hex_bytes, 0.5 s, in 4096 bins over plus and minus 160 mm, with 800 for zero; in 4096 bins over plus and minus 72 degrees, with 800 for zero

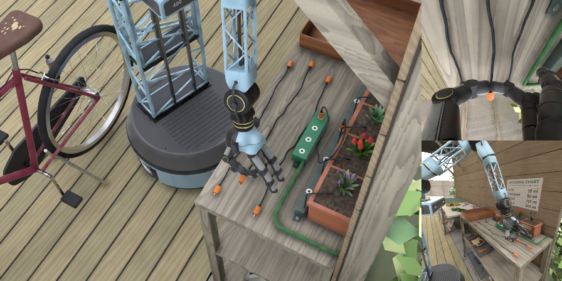R -2 1445 828, 1 93 -38, 88 -19 -44, 0, tips 0 -14 158, 30 100 174, 0 6 161, -30 105 172. Camera 1506, -7 83 55, 100 8 0

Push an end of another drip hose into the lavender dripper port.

85DAC95DE522861AFBFFF8008337DD8007D68138007B87BF8007C0821
